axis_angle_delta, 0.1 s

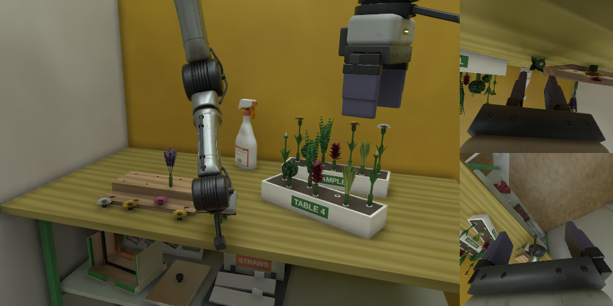R 605 57 387, 0 0 -100, 0 -100 0, 94. L 198 224 55, -44 69 -58, -84 -54 0, 34. Base. Camera 753 -421 454, -60 74 -28, 78 63 1

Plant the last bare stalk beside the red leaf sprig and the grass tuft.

right position: 0.0 0.0 0.0
left position: -0.1 0.0 -0.9; rotation: -0.89 -0.42 0.16 0.1
base: 0.0 0.0 0.0
